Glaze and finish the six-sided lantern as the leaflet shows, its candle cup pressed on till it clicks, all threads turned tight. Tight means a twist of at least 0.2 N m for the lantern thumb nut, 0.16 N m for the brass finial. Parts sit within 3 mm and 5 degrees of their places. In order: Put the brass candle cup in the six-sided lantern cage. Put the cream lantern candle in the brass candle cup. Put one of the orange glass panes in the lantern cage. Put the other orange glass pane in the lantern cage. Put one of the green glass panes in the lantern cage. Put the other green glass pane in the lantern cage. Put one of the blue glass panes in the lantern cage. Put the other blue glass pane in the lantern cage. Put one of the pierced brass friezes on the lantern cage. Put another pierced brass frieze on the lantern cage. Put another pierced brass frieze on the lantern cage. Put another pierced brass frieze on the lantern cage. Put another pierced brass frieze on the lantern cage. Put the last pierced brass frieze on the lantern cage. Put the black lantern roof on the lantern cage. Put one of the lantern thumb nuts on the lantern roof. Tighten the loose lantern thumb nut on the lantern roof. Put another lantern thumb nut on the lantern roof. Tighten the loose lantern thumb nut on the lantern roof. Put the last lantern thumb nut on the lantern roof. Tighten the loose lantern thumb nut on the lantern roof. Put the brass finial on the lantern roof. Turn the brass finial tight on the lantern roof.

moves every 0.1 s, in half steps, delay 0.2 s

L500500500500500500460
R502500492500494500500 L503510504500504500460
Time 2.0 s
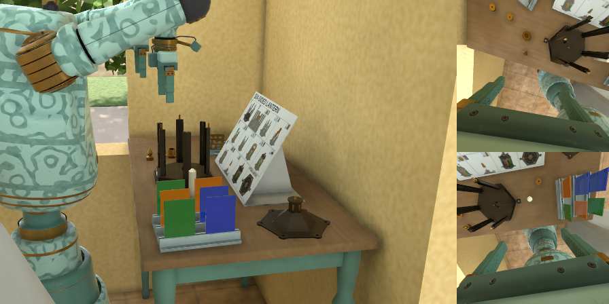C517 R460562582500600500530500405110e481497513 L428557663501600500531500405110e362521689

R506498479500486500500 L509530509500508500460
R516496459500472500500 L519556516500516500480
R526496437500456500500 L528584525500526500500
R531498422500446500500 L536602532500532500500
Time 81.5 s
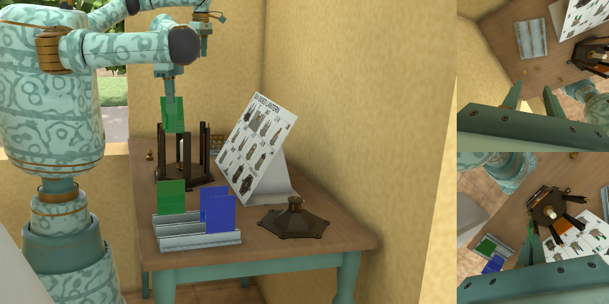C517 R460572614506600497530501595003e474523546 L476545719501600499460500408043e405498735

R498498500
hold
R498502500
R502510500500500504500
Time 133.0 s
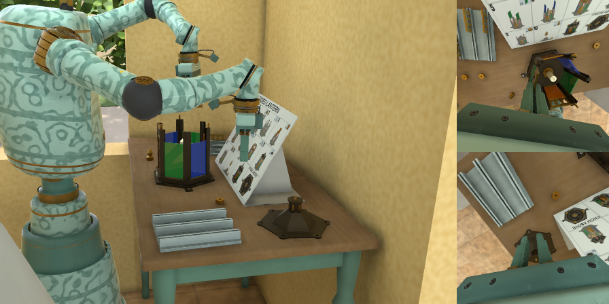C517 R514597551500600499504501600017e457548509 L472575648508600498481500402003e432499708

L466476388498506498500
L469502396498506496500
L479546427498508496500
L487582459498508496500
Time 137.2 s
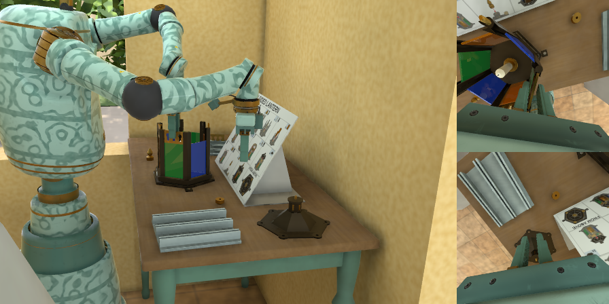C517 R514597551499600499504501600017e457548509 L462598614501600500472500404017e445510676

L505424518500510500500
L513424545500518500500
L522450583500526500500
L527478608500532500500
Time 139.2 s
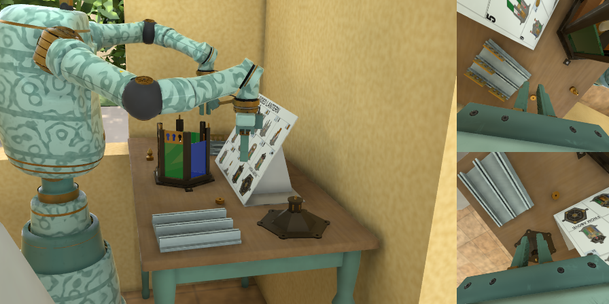C517 R514597551500600499504501600017e457548509 L483595688501600500412501452017e424524729

R500498500 L500498500
Re502504496 Le500502502
R498496500e504510494 L500496500e500506504
Re506516494 Le501512508
R500496500e508516493 Le501514508
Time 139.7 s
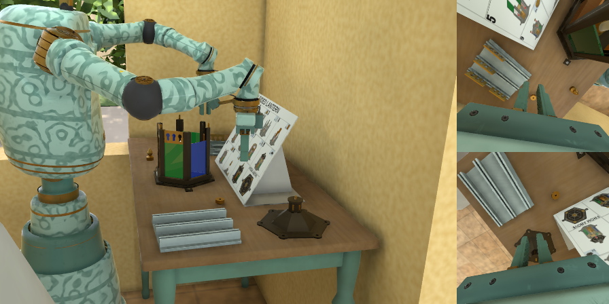C517 R514596551500600500504500600017e457548509 L483595688501600500412501452017e424524729

Re508518493 Le503516508
Re508516493 L500498500e502516506
R500500500e506514496 L500500500e502514506
Re504510498 L500500500e502510504
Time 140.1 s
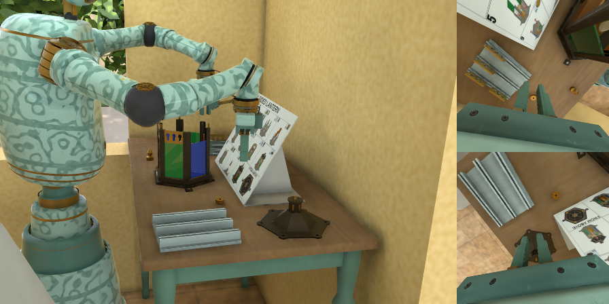C517 R514596551500600499504501600017e459552507 L483595688501600500412501452017e424527730

hold
hold
hold
hold
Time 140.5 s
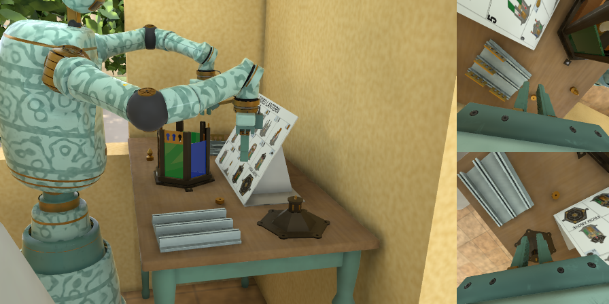C517 R514597551500600500504500600017e460554507 L483595688501600500412501452017e425530731

hold
L501508514500490500507
L504518532500478500500
L510532555500464500500
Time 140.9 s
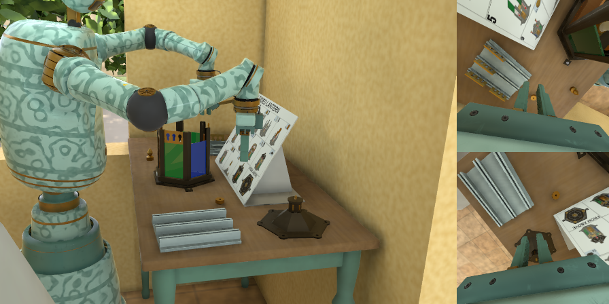C517 R514597551500600500504500600017e460554507 L483595688501600500412501452020e425530731

L515544575500452500500
L518552587500442500500
L520554593500438500500
L520556595500436500500
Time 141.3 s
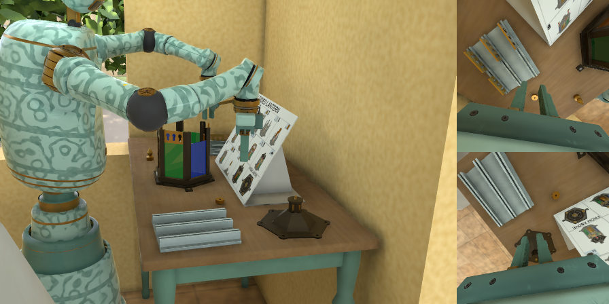C517 R514597551500600500504500600017e460554507 L486603701501600500430501429024e422533733

L520556593500436500500
L518552589500440500500
L517546581500446498500
L514534561502460498500
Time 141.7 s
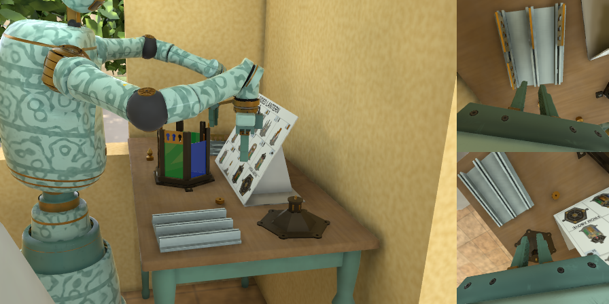C517 R514597551500600500504500600017e460554507 L490615721500600499470499405024e421539735

L509522540502474498500
L503510518502486498500
hold
L500498500500500500500
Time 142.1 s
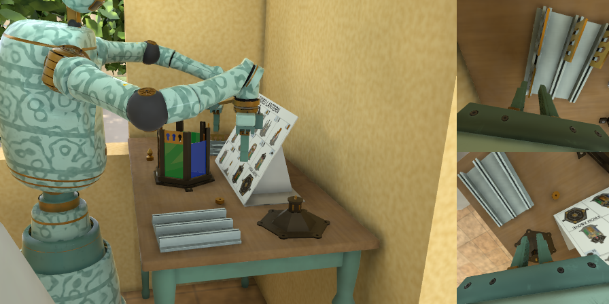C517 R514597551500600500504501600017e460554507 L493621733501600499496499400024e423545734

hold
hold
L496514498
L494530496e504508498
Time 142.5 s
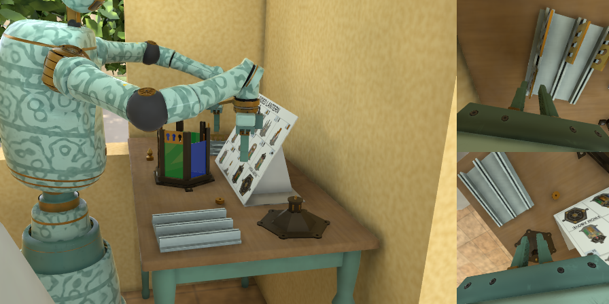C517 R514597551500600500504501600017e460554507 L493621733501600499497499400024e423545733

L494538498
L498536500
L498526500
L500514498
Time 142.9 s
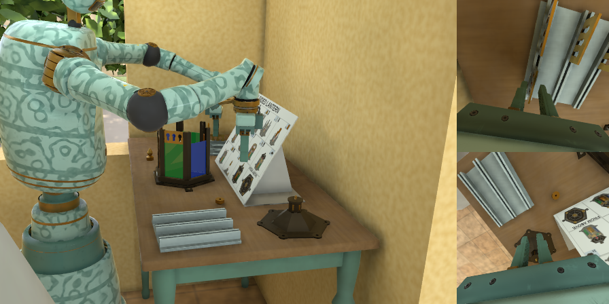C517 R514597551500600500504500600017e460554507 L492628733501600499497499400024e424547733

hold
hold
L498498500502500500476
hold
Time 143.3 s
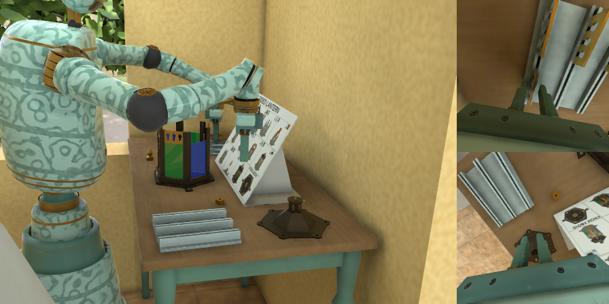C517 R514597551500600500504500600017e460554507 L492631732501600499497499400024e424549732

hold
hold
L500498500
hold
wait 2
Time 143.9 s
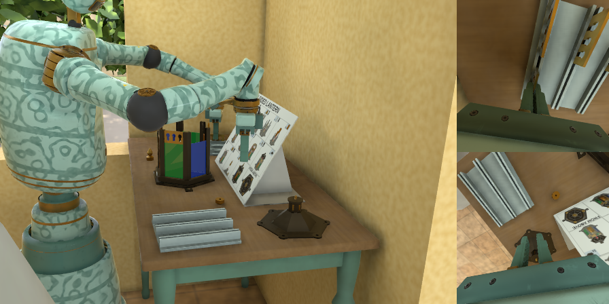C517 R514597551500600500504501600017e460554507 L492631733501600500497500400003e424549732

L498478500
L498454496500498500500
L488426475498488500500
L476412445496478502500
L465418420496474504500
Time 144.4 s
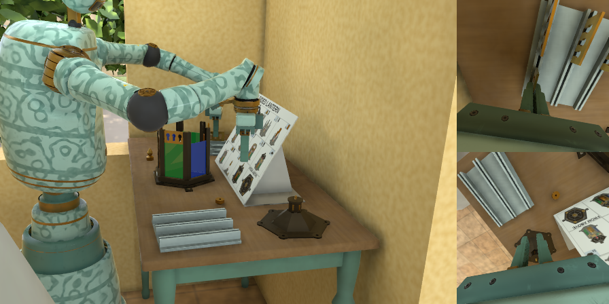C517 R515597551500600500504501600017e460554507 L492626732501600500497500400003e423546733

L455432401498474504500e484440507
L453440391498474504500e494444498
L450442389496474506500e499448492
L450442389496476506500e505448486
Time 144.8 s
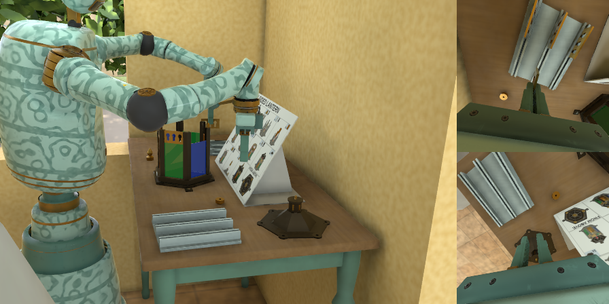C517 R514597551499600500504501600017e460554507 L485610717501600499514499401003e418534737

L450442389496476504500e509446481
L450442389496474504500
L450442389498474506500
L450442389498474506500
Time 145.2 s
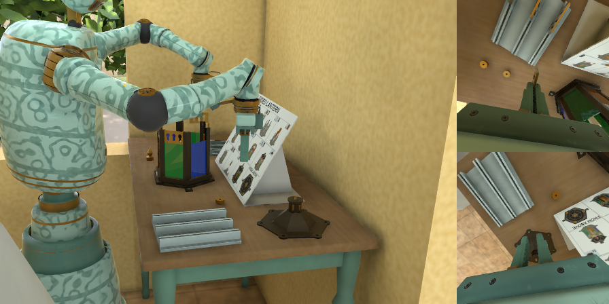C517 R514597551499600499504501600017e460554507 L475598694499600497532498405003e419523734

L452442389498476504500
L450442387496476504500
L450446389496474504500
L453468395498470506500
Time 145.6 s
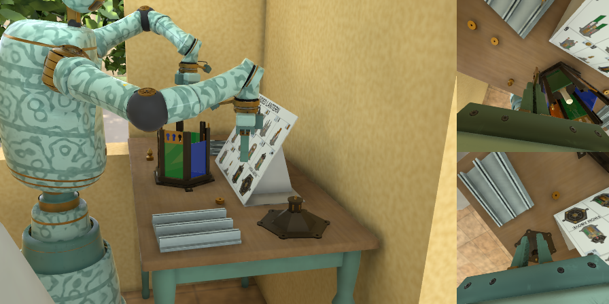C517 R515597551499600499504501600017e460554507 L465586671497600495549498413003e422511726

L460494406498470506500
L474520440498480504500
L488534477
L496526496
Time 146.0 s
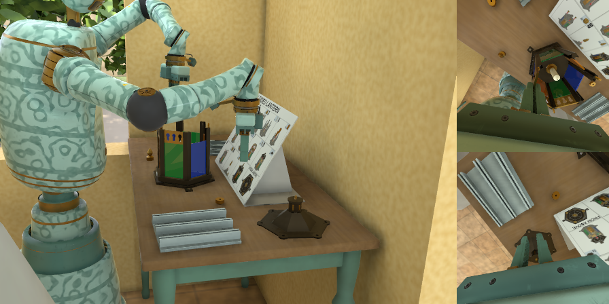C517 R514597551500600500504501600017e460554507 L456579649494600494566499425003e427500712

L498508500498498500500
L498500498
hold
hold
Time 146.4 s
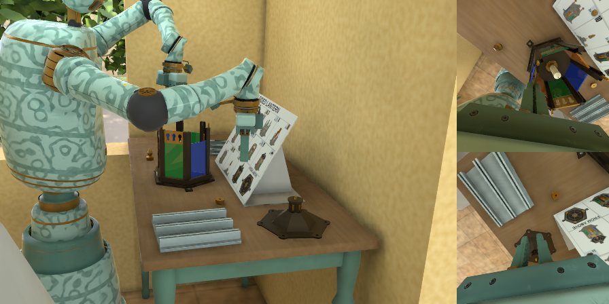C517 R515597552500600499504501600017e460554507 L455584646494600492569499427003e429501710

hold
L500502500
L500506500
L500510500
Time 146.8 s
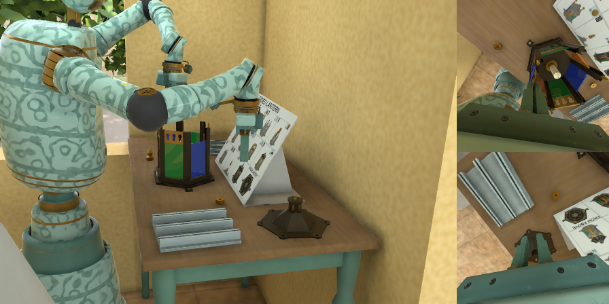C517 R514597551500600500504501600017e460554507 L455584646494599492569499428003e429502710

L498510500
L498508502
L500506502
L502506504
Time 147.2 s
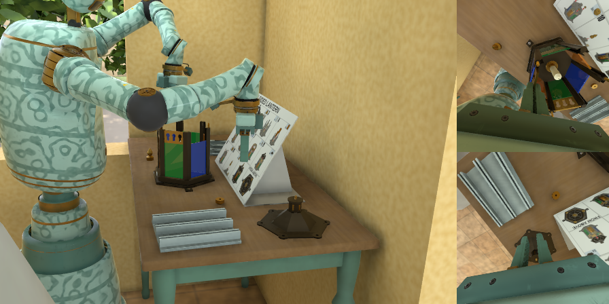C517 R514597551500600500504501600017e460554507 L455587646494599492569499428003e430503710

L502508502502500498500
L500508500506500496500
L498508500508500493500
L498506500505500492500
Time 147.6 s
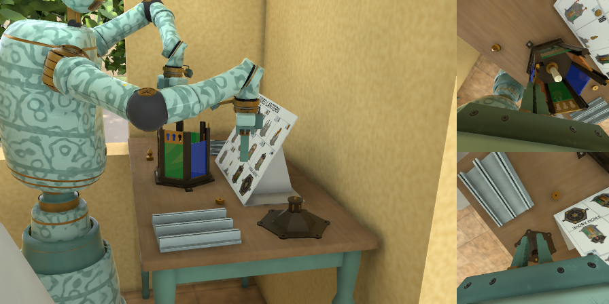C517 R514597551500600500504501600017e460554507 L455588646494600493569499428003e431503710

L498504500504500494500
hold
hold
L498510498502500498500
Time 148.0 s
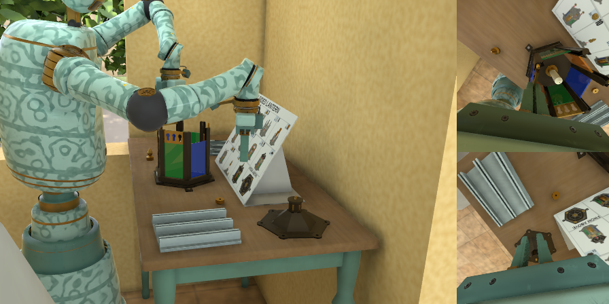C517 R514597551500600500504501600017e460554507 L455590646499600497569499428003e431502707

L498522498504500496500
L498530498504500496500
L498532500
L498526500
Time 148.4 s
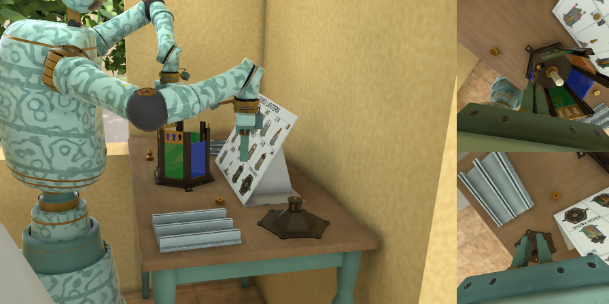C517 R514597551500600500504501600017e460554507 L455593646501600499569499428003e432502706

L498516500
hold
L498508500502500500500
hold
